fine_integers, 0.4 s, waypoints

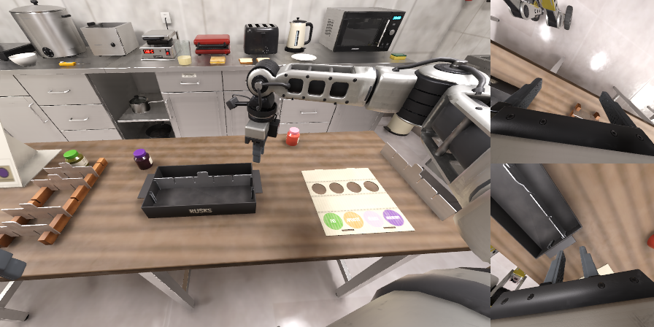R 476 -201 988, 0 0 -100, 78 -63 0, 28. L 300 301 1059, 0 0 -100, 0 100 0, 110. Base. Head -20 44. Camera 117 -28 1335, 67 -25 -70, -34 -94 0
47640,-20087,98823,-28370,-13480,-49,2846,29995,30089,105926,22,-31410,26,11000,0,0,0,-3516,7700

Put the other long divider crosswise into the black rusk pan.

44350,-34202,99574,-30181,-8689,12,3246,29988,30075,105942,28,-31414,15,11000,-13,1,-1,-3516,7700
